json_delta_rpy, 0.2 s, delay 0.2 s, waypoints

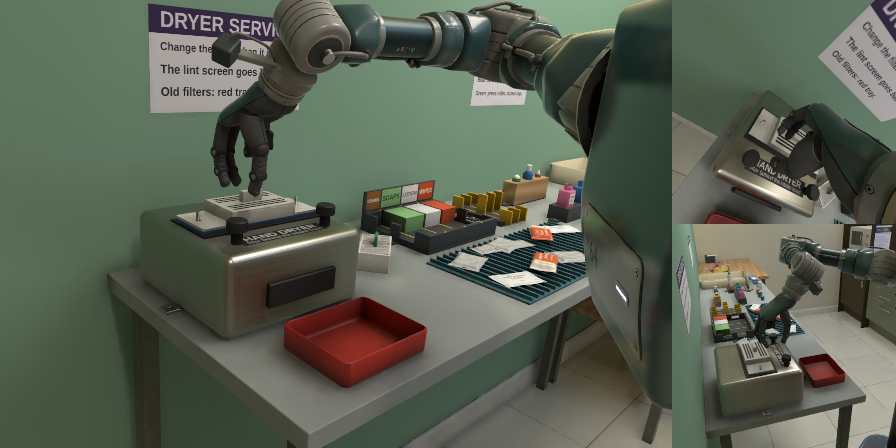R 478 -319 191, 0 0 -100, 82 -57 1, 38, tips 15 20 124, 24 73 125, 6 73 125, -10 41 64, -22 39 57. Base. Camera 221 382 372, 17 -94 -30, -98 -20 8

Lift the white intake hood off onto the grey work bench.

{"arm": {"position": {"x": 14.0, "y": -68.6, "z": 0.0}, "rotation": {"roll": -0.1, "pitch": 0.0, "yaw": 0.0}, "thumb": {"thumb_x": 0.0, "thumb_y": -1.2, "thumb_z": 0.0}, "index": {"index_x": 0.0, "index_y": -0.2, "index_z": 0.0}, "middle": {"middle_x": 0.0, "middle_y": 0.1, "middle_z": 0.0}, "ring": {"ring_x": 0.0, "ring_y": -1.2, "ring_z": 1.9}, "little": {"little_x": 0.7, "little_y": -0.6, "little_z": 1.2}}, "base": {"forward": 0.1, "left": -0.2, "turn_left": 0.0}}
